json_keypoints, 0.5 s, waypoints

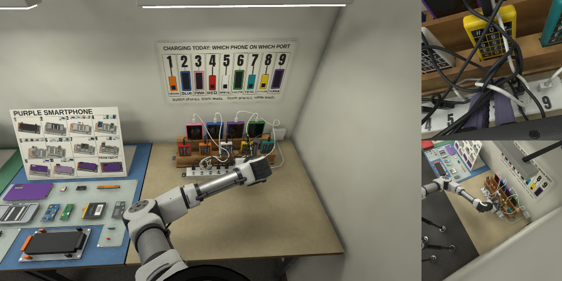R 795 -173 72, 71 0 -70, 0 -100 0, 8. Base. Head -3 44. Camera 252 -4 725, 72 -3 -69, -5 -100 0
{"arm": {"points": [709.2, -173.5, 155.9, 794.7, -159.2, 71.6, 794.7, -187.4, 71.6]}, "base": [0.0, 0.0, 0.000], "head": [-0.047, 0.767]}

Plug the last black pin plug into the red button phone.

{"arm": {"points": [709.6, -173.1, 145.1, 795.1, -158.5, 61.0, 795.1, -187.4, 61.0]}}
